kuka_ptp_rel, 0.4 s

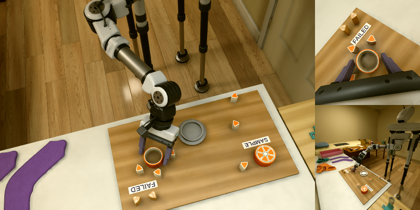R joints 79 84 -95 98 -126 75 72, 769 -349 42, 34 -39 -85, -75 -67 1, 76. Torso joints 577. Camera 1145 -407 963, -50 13 -85, 37 92 -8

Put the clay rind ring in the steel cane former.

PTP_REL {A1 0.03, A2 0.25, A3 0.27, A4 0.11, A5 0.31, A6 0.22, A7 -0.10}
GRIP(59.0)
